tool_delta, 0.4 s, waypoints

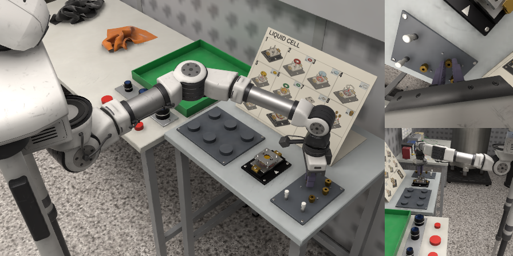R 301 976 904, 0 100 0, 5 0 100, 17. Base. Camera 1006, -3 64 76, 100 4 0

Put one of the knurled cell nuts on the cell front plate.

R500500487500500500484 B500500500
